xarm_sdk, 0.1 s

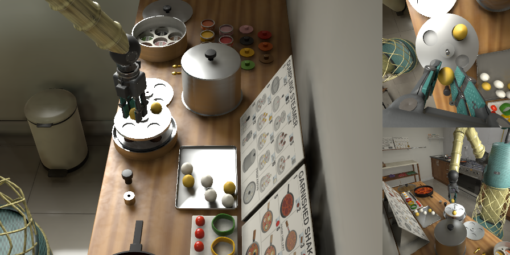R 713 -228 161, 0 0 -100, 72 -69 0, 33. Camera 621 -1546 1348, 14 70 -70, 97 -24 -5
arm.set_servo_cartesian([712.6, -227.5, 160.7, -179.9, -0.3, 46.4])
arm.set_gripper_position(252)

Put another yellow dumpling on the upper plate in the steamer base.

arm.set_servo_cartesian([692.2, -215.9, 144.7, -179.7, -0.1, 45.0])
arm.set_gripper_position(250)
